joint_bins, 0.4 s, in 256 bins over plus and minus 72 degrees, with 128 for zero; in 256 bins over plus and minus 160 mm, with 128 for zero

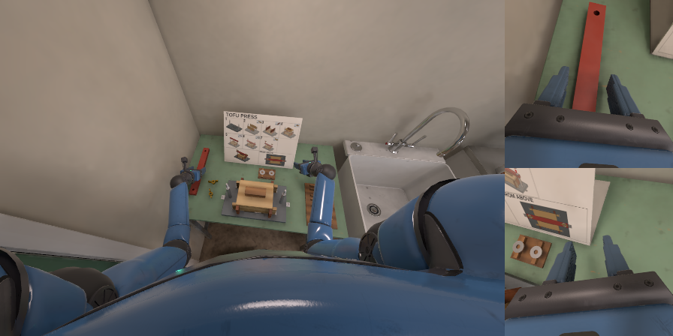R joints 24 0 98 27 -61 141, 562 -338 108, 70 12 -71, 16 -99 0, 44. L joints 7 10 72 25 -39 145, 647 229 42, 72 -18 -67, -24 -97 0, 60. Torso joints 758. Base. Camera 98 -10 870, 53 -7 -85, -14 -99 0

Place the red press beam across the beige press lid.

128 128 128 128 128 128 118 127 134 116 130 135 125 164 128 128 128 128
